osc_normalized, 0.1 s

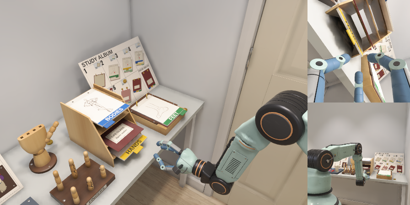R 688 39 801, 98 21 -3, 19 -80 57, 40, tips 0 -28 147, 25 14 147, -24 14 147. Base. Camera 257 502 1482, 58 -57 -59, -69 -72 1

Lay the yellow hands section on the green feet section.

[0.028, 0.107, -0.006, 0.002, 0.011, -0.004, 0.43, 0.000, 0.000, 0.000, 0.000, 0.000, 0.000, 0.000, 0.000, 0.000, 0.000, 0.000, 0.000]
